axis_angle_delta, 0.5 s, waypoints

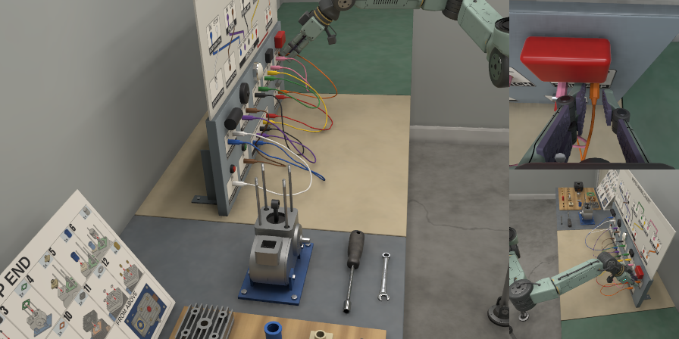R 864 -235 175, 70 1 -72, 2 -100 1, 22. Base. Camera 513 1501 812, 24 -82 -52, -97 -23 -8

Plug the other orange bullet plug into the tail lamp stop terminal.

position: -5.6 0.0 2.0
base: 0.0 0.0 0.0
